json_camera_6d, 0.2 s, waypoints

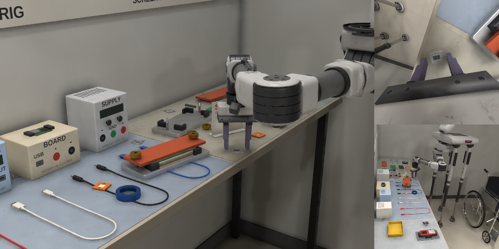R 141 56 1365, 0 94 33, -100 1 -2, 48. Base. Camera 524, -1 -94 -33
{"arm": {"position": [0.141, 0.056, 1.365], "rotation": [0.023, 0.329, -0.944, -1.000, 0.012, -0.020], "gripper": 0.048}, "base": [0.000, 0.000, 0.000]}

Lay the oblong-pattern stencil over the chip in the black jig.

{"arm": {"position": [0.141, 0.065, 1.368], "rotation": [0.023, 0.325, -0.945, -1.000, 0.006, -0.022], "gripper": 0.041}, "base": [0.000, 0.000, 0.000]}
